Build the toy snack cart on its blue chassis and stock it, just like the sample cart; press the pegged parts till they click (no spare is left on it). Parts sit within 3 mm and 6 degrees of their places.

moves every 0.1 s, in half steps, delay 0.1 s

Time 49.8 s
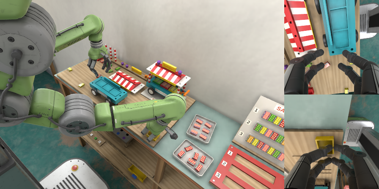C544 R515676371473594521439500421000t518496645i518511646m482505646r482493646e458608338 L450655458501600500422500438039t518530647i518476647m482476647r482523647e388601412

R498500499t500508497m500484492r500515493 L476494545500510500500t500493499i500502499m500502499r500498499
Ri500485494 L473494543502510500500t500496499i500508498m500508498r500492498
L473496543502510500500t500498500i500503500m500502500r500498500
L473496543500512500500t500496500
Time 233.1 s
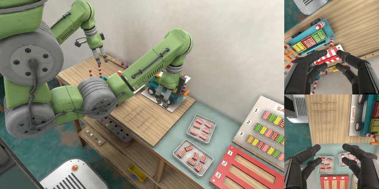C544 R532637386500600500564500576051t518467647i518534647m482533647r482467647e470601349 L454639457520598506465502594020t518518647i518482646m482482647r482518646e384606410

R498492499e500496500 L498494499e500496500
Re500496500 L498494499e500496500
R498494499e500496500 L498494499e500496500
R498494499e500496500 L498494499e500496500
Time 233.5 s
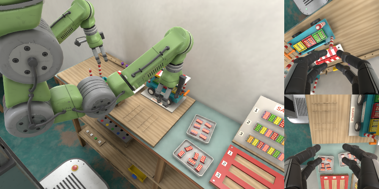C544 R532636387500600500564500576051t518467647i518534647m482533647r482467647e470600349 L454638457520598506465502594020t518518647i518482646m482482647r482518646e384605410

R500494498e500496500 L500494500e500494500
R498492499e500494502 L500492500e500494500
R498492500e500494502 L498492499e500494500
R498494500e500496500 L498494499e500496500
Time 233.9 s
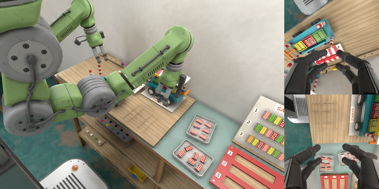C544 R532634386500600500564500576051t518467647i518534647m482533647r482467647e470599349 L454636457520598506465502594020t518518647i518482646m482482647r482518646e385604410

R498494499e500496500 L498496499e500496500
R498492499e500496500 L498494499e500496500
Re500496500 L498494499e500496500
R498494499e500496500 L498494500e500496500
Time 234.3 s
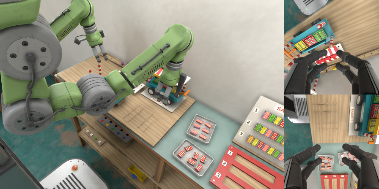C544 R532634387500600500564500577051t518467647i518534647m482533647r482467647e470598349 L454636457520598506465502594020t518518647i518482646m482482647r482518646e384603410

R498494499e500496500 L498494500e500496500
R498494499e500496500 L498494499e500496500
R498494499e500496500 Le500496500
R498494499e500496502 L498496499e500496500
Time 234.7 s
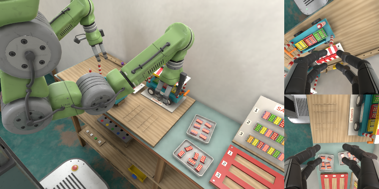C544 R532632386500600500564500576051t518467647i518534647m482533647r482467647e470597349 L454634457520598506465502594020t518518647i518482646m482482647r482518646e385602410

R500494500e500496502 L498494499e500496500
R500494500e500496502 L498494499e500496500
R498494499e500496500 L498494499e500496500
Le500494500
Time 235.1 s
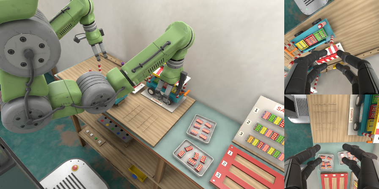C544 R532631387500600500564500577051t518467647i518534647m482533647r482467647e470596349 L454633457520598506465502594020t518518647i518482646m482482647r482518646e384601410

hold
hold
hold
R486496518500482500500t500502500i500498500m500498500r500502500 L500488500t500502500i500498500m500498500r500502500
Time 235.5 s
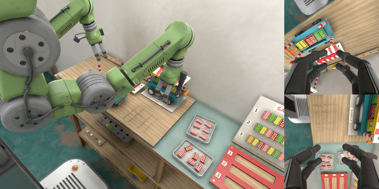C544 R532631386500600500564500576051t518467647i518534647m482533647r482467647e470596349 L453633457520598506465502594020t518518647i518482646m482482647r482518646e384600410

R474492537500460500500t500507500i500492500m500493500r500507500 L499480502500498500500t500507500i500492500m500492500r500507500
R465494550500444500500t500512500i500487500m500488500r500512500 L491480513500494502500t500512500i500487500m500487500r500513500e509496510
R458498557500436500500t500503500i500498500m500498500r500502500 L481486523499490504500t500516500i500483500m500483500r500517500e510500514
R455502562500432500500t500505499i500492498m500493498r500508498 L477492532499488504500t500518500i500482500m500482500r500519500
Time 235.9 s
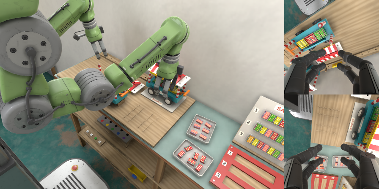C544 R528630393500600500543500590038t518473647i518527647m482528647r482473647e469594351 L453630458519598506463501593033t518525647i518476647m482476647r482524647e385599411

R456504564502432500500t500502500i500497500m500498500r500503500 L474498537499486504500t500518500i500481500m500481500r500519500
R455508562502432500500t500505500i500495500m500496500r500505500 L472502539498484507500t500514500i500485500m500485500r500515500
R457508562500432500500m500497501 L473504541498484507500
R457508562500432500500t500503499i500495499m500496499r500505499 L475504541497484505500
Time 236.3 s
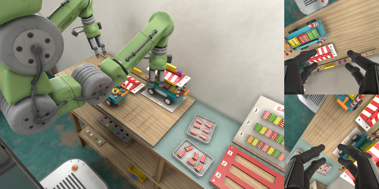C544 R519632408500600500492500600028t518478646i518522647m482523646r482478646e467593356 L448630467514599506454501589075t518546647i518455647m482455647r482545647e387597414

R457510562502432501500t500507498i500488497m500489497r500511497 L472508539497484505500
R457512560502434501500t500500501i500501500m500499500r500500501 L472508539499484506500
R457512560502434500500t500498501i500503501r500497501 L472508539499484506500
R459516559502432500500 L474510539497484505500
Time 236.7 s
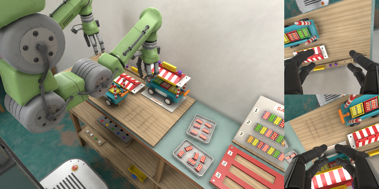C544 R510634422500600500444500583015t518483645i518514645m482516645r482485645e466592362 L442632476509599505443501582082t518549647i518451647m482451647r482549647e388596418

R459516559502432500500e496492536 L474514537497484505500
R459518559500432500500e494490536 L474516537497484505500
R458520557502432500500e495494538 L476518537497484505500
R460524557502432501500e494496536 L479520534497484505500
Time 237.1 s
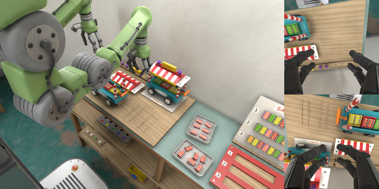C544 R501638436500600499410501544024t518479647i518520647m482520646r482480647e465591370 L437635485505600503434501575082t518549647i518451647m482451647r482549647e389595424

R462526556502434501500 L482520527497486505500
R462530554502434500500 L484520520499488502500
R463534552502432500500 L487520515499490502500
R465538550502432500500 L494520508499492502500
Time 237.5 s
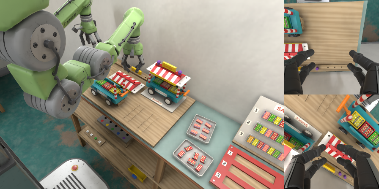C544 R493645449500600499400500494024t518479647i518520647m482520646r482480647e463590378 L433640492502600501426500567082t518549647i518451647m482451647r482549647e390595428

R468544547502432500500 L497516503500494502500
R474552537502436500500 L498510499
R480554527502440501500 L500502498500498500500
R487550515502448501500
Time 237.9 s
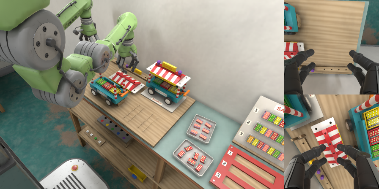C544 R486654460500600499416500446024t518479647i518520647m482520646r482480647e462590386 L432643493500600500423500564082t518549647i518451647m482451647r482549647e391597429

R497540505502462500500
R500522500502480500500
hold
R501498496
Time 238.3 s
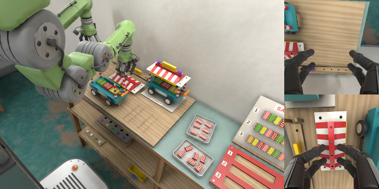C544 R484663462500600499436499423024t518479647i518520647m482520646r482480647e462592389 L432644493500600500422500563082t518549647i518451647m482451647r482549647e391597430

hold
hold
hold
R501498496 L501498496
R503498495
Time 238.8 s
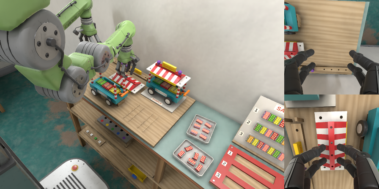C544 R484663462500600500436500423024t518479647i518520647m482520646r482480647e462592389 L432644493500600500422500563082t518549647i518451647m482451647r482549647e391597430

hold
L501498498
hold
hold
R500514498e501492504
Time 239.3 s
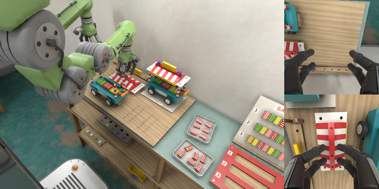C544 R485663462500600500436500423024t518479647i518520647m482520646r482480647e462592389 L432643493500600500423500563082t518549647i518451647m482451647r482549647e391596430

R497528497
R497532497
R497528497502498500500
R500514498
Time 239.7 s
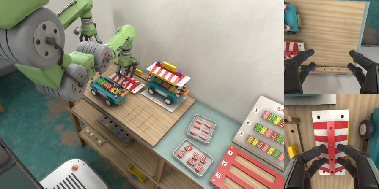C544 R484668462500600499436500424024t518479647i518520647m482520646r482480647e462592389 L432644493500600500423500563082t518549647i518451647m482451647r482549647e391596430

hold
hold
R499500496t500503500i500497500m500498500r500503500
Rt500505500i500495500m500496500r500505500
Rt500505500i500495500r500505500
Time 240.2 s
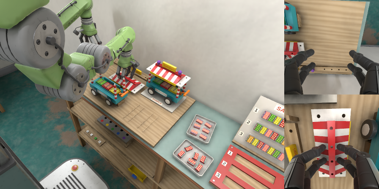C544 R484670462500600500436500423024t518480647i518520647m482520646r482480647e462593389 L432643493500600500423500563082t518549647i518451647m482451647r482549647e391596430

Rt500505500i500495500m500496500r500505500
Rt500505500i500494500m500496500r500505500
Rt500501500m500496501r500505500
Ri500493499m500501500r500503499
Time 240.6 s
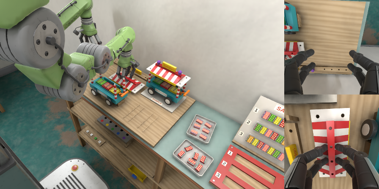C544 R484670462500600500436500423015t518485647i518516647m482516646r482485647e462593389 L432643493500600500423500563082t518549647i518451647m482451647r482549647e391596430

Rt500500499i500492499m500501500r500501499
Rt500503499i500496499m500497499r500503499
Rt500519492i500476488m500475489r500525488
Rt500533481i500458470m500457472r500544471
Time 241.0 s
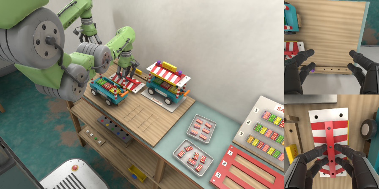C544 R484670462500600500436500423014t518483647i518513648m482516647r482485647e462593389 L432643493500600500423500563082t518549647i518451647m482451647r482549647e391596430

Rt500542471i500448454m500449456r500553454
Rt500540471m500449456
Rr500551456
Rt500539472i500449456
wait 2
R490478502e497478505
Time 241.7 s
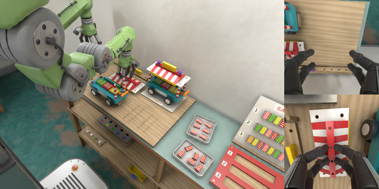C544 R484670462500600500436500423009t518487646i518512646m482513646r482488646e462593389 L432643493500600500423500563082t518549647i518451647m482451647r482549647e391596430

R480452511e492470510
R462430521
R446422523
R440410523
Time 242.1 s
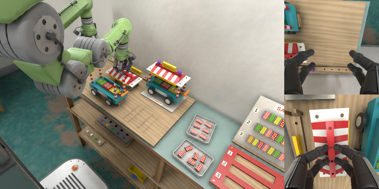C544 R478659466500600500436500423009t518487646i518512646m482513646r482488646e460588391 L433644493500600500423500563082t518549647i518451647m482451647r482549647e391595429

R440408516
R444406505e477472508
R446404496
R447404486
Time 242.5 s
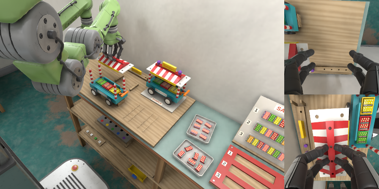C544 R467642469501600501436501423009t518487646i518512646m482513646r482488646e455582392 L432644493500600500423500563082t518549647i518451647m482451647r482549647e391595429

R449406475
R450406465m500453458r500548458
R455410451t500536474m500459462 Lm500496499
R472434426499498502500t500537474i500448455m500462466e489484447 Lm500497499
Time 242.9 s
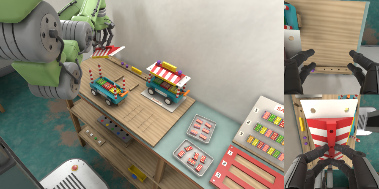C544 R456622465501600501436501423008t518488645i518513647m482502641r482494644e449574389 L432643493500600500423500563082t518549647i518451647m482452647r482549647e391595429

R489462410e496508431 Li500499500
R511506409 Lm500499500
R531546416498498500500 Lm500501500
R541572431
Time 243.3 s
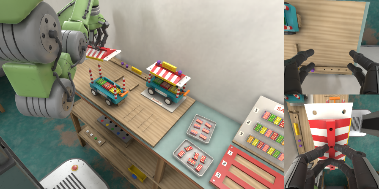C544 R453614449500600501437501423008t519488645i518513647m482502641r482494644e448575374 L432643493500600500423500563082t518549647i518451647m482450646r482549647e391595430

R542578445 Lm500501500
R534570461
R523554476
R511530487
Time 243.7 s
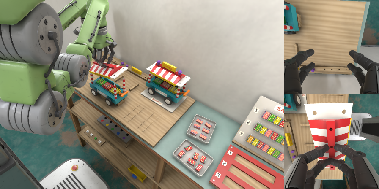C544 R461630436500600501437500422008t519488645i518513647m482502641r482494644e449587363 L433643493500600500423500563082t518549647i518451647m482450646r482549647e391595430

hold
hold
hold
hold
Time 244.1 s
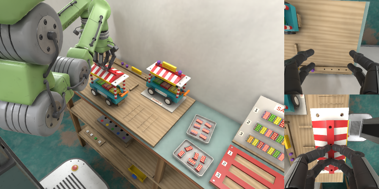C544 R462633435500600500437500422001t519492644i518508646m482502641r482494644e450589361 L432643493500600500423500563082t518549647i518451647m482450646r482549647e391595430

Rt500533476i500453457m500462467r500543462
Rt500524485i500463472m500472480r500533476
Rt500503497i500489492m500497498r500508495
Rt500488502i500511500m500518504r500486502
Rt500485503i500515501m500519505r500484503
Rt500485503i500520503r500485503
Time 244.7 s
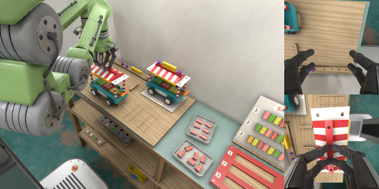C544 R462633435500600500437500422002t519489644i518507643m482506642r482492644e450589361 L432643493500600500423500563082t518549647i518451647m482450646r482549647e391595430

Rt500494501i500510502m500509502
hold
Ri500499500
Rt500501500
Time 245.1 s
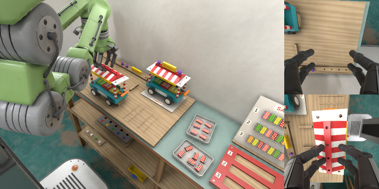C544 R462633435500600500437500422031t519476647i518524646m482522646r482478647e450589361 L432643493500600500423500563082t518549647i518451647m482450646r482549647e391595430

Ri500499500
hold
hold
hold
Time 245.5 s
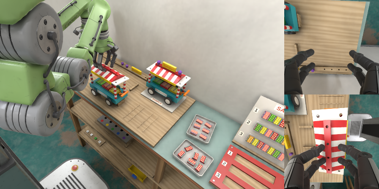C544 R462633435500600500437500422029t519477646i518523646m482523646r482478647e450589361 L432643493500600500423500563082t518549647i518451647m482450646r482549647e391595430

R507500502493500506500t500501500i500498500m500498500r500503500
R512502507484500512500t500507498i500489497m500489497r500511497
R513500509483502514500t500502499i500497499m500497499r500503499 L500498498
R510500508486502511500t500508497i500489496m500489496r500512496
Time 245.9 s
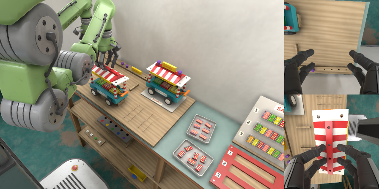C544 R463633436494600493437491423021t519481646i518518645m482517645r482483646e451587366 L432643493500600500423500563082t518549647i518451647m482450646r482549647e391595430

R506506501493500506500t500498502i500504502m500504502r500495502
R501512496499500502500t500498502r500495502
R498510492t500496502
R497508495
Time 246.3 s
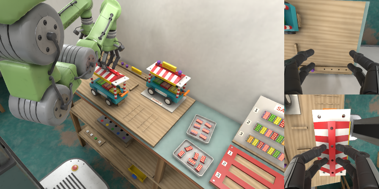C544 R464635437490599488437484424022t519480647i518519646m482519646r482482646e454585370 L432643493500600500423500563082t518549647i518451647m482450646r482549647e391595429

R497506497500500500500
hold
hold
Rt500503500i500497500m500497500r500503500
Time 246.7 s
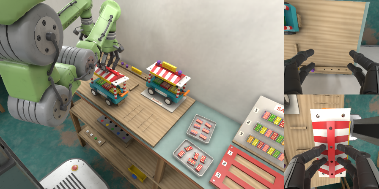C544 R464636437490599488437484424024t519480647i518520647m482520647r482480647e453586370 L432643493500600500423500563082t518549647i518451647m482450646r482549647e391595430

Rt500505500i500495500m500494500r500506500
Rt500505500i500494500
Rt500505500i500494500m500494500r500506500
Rt500505500i500494500m500494500r500506500
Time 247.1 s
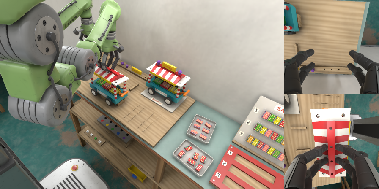C544 R464636437490599488437484424015t519484647i518516647m482516647r482484647e453586370 L432643493500600500423500563082t518549647i518451647m482450646r482549647e391595429

Rt500501500i500494500m500494500r500506500
Rt500502499i500497499m500497499r500503499
Rt500509496i500487494m500487494r500513494
Rt500516493i500478489m500478489r500522489
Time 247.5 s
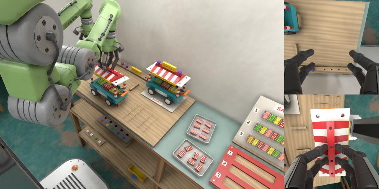C544 R464636437490599488437484424013t519485647i518514647m482514648r482485648e453585370 L432643493500600500423500563082t518549647i518451647m482450646r482549647e391595430

Rt500520491i500473486m500472485r500529485
Rr500527486
Rt500519491
hold
hold
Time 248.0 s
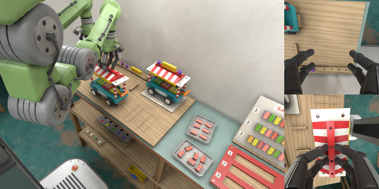C544 R464636437490599488437484424010t519487647i518513647m482513647r482487647e453586370 L432643493500600500423500563082t518549647i518451647m482450646r482549647e391595430

hold
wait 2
R499498494503500497500
R496494493507500494500
R494492493510500491500
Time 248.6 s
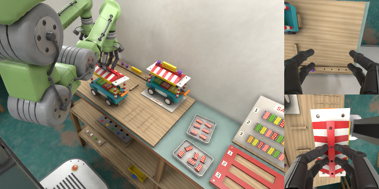C544 R464636437490599489437485424010t519487647i518513647m482513647r482487647e453586369 L432643493500600500423500563082t518549647i518451647m482450646r482549647e391595430

R494488491512500491500
R493486489514502490500e490522474 Le500498502
R494486491512502491500
R494490493507500494500
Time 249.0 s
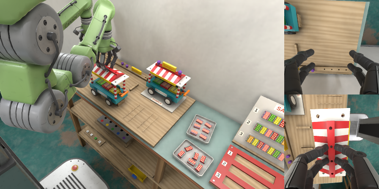C544 R463634436497600497436496423010t519487647i518513647m482513647r482487647e451589363 L432643493500600500423500563082t518549647i518451647m482450646r482549647e391595429

hold
hold
hold
hold
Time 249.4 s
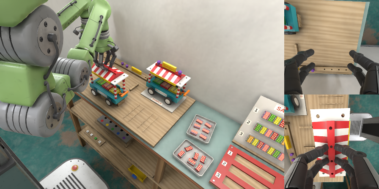C544 R462632435500600500436500423010t519487647i518513647m482513647r482487647e450590361 L432643493500600500423500563082t518549647i518451647m482450646r482549647e391595430

hold
hold
hold
hold
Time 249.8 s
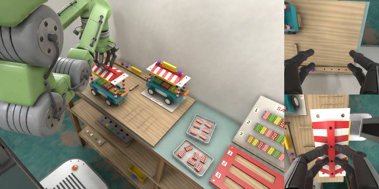C544 R462632435500600500436500423010t519487647i518513647m482513647r482487647e450590361 L432643493500600500423500563082t518549647i518451647m482450646r482549647e391595429

hold
hold
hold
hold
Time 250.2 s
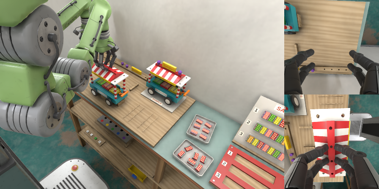C544 R462633435500600500436500423010t519487647i518513647m482513647r482487647e450590362 L432643493500600500423500563082t518549647i518451647m482450646r482549647e391595429

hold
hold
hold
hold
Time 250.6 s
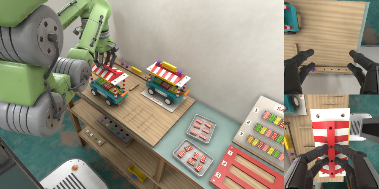C544 R462632435500600500436500423010t519487647i518513647m482513647r482487647e450590361 L432643493500600500423500563082t518549647i518451647m482450646r482549647e391595429

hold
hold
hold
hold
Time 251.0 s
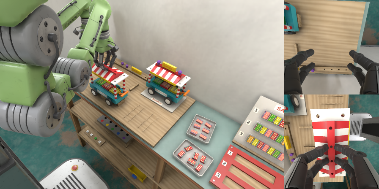C544 R462633435500600500436500423010t519487647i518513647m482513647r482487647e450590362 L432643493500600500423500563082t518549647i518451647m482450646r482549647e391595429

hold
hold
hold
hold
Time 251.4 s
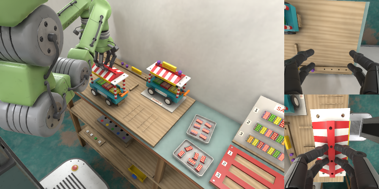C544 R462632435500600500436500423010t519487647i518513647m482513647r482487647e450590361 L432643493500600500423500563082t518549647i518451647m482450646r482549647e391595429

R500500498
R500502498
R500506498
R500508498
